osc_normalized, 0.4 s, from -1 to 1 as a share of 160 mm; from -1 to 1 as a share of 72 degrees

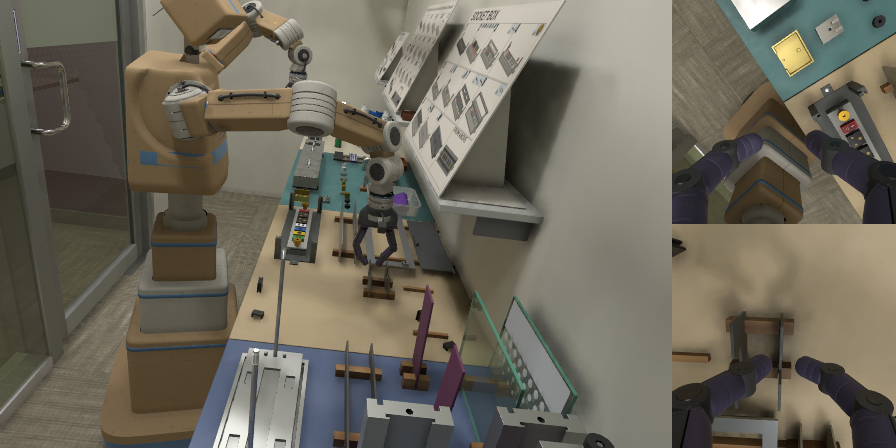R 464 -396 99, 3 -1 -100, -97 26 -3, 17, tips 0 -17 146, 0 16 147. L 350 232 279, 0 0 -100, 70 -71 0, 32, tips 0 24 146, 0 -24 147. Base. Camera 76 -1330 627, 26 88 -40, 96 -24 12

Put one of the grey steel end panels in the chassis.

[0.004, -0.009, -0.005, 0.002, 0.005, 0.002, 0.73, 0.000, 0.000, 0.000, 0.000, 0.000, 0.000, 0.001, 0.007, 0.008, 0.000, 0.000, 0.000, 0.49, 0.000, 0.000, 0.000, 0.000, 0.000, 0.000, 0.000, 0.000, 0.000]
